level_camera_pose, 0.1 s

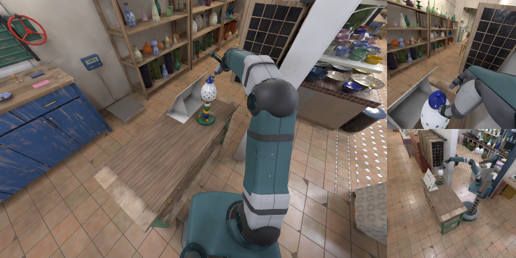R 131 417 746, -42 87 26, 53 0 85, 31, tips 15 15 124, 16 79 125, 6 44 74. Base. Head 7 52. Camera 847, 0 79 62, 100 0 0
R533604436458587526553500585031t500500500i500500500m500500500 B500500500 E500500

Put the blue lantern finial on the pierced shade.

R541600428459587528556500583031m500499499
